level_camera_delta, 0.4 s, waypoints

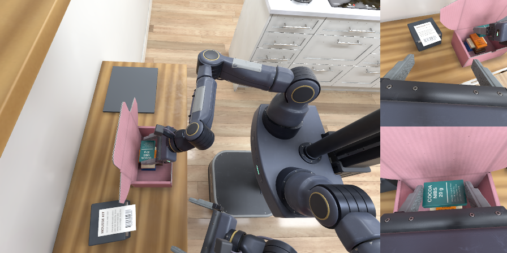R -110 633 208, -77 64 -1, -1 0 100, 78. L 26 544 -21, -76 58 30, 37 0 93, 110. Base. Camera 1614, 6 90 43, 100 -7 0

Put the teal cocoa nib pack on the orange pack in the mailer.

R494544501500500494493 L500500500501501501500 B500499500
